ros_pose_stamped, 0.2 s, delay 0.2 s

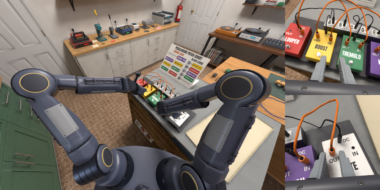R 430 -198 92, 41 -59 -70, -82 -57 0, 25. L 530 62 178, 60 -38 -71, -54 -84 0, 25. Base. Camera 50 10 688, 64 8 -77, 12 -99 0
right_pose: {position: {x: 0.4296, y: -0.1980, z: 0.0917}, orientation: {x: 0.818, y: -0.426, z: 0.343, w: 0.180}}
right_gripper: {position: 0.0254}
left_pose: {position: {x: 0.5303, y: 0.0621, z: 0.1779}, orientation: {x: 0.888, y: -0.258, z: 0.367, w: 0.106}}
left_gripper: {position: 0.0247}
base: {forward: 0.0000, left: 0.0000, turn_left: 0.000}

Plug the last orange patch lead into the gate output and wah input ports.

right_pose: {position: {x: 0.3991, y: -0.1625, z: 0.1519}, orientation: {x: 0.822, y: -0.421, z: 0.340, w: 0.180}}
left_pose: {position: {x: 0.5301, y: 0.0621, z: 0.1780}, orientation: {x: 0.888, y: -0.258, z: 0.367, w: 0.106}}
base: {forward: 0.0002, left: 0.0001, turn_left: 0.000}
